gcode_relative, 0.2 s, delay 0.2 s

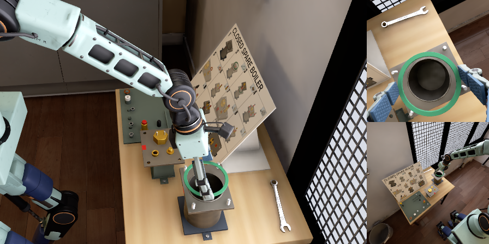R 598 -124 956, 31 -4 -95, -10 -99 1, 109. Base. Camera 458 -718 1735, 8 71 -70, 100 -7 5

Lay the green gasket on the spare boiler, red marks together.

G91 G1 X0.2 Y0.0 Z-4.1 A0.0 B0.0 C0.0 S105.0
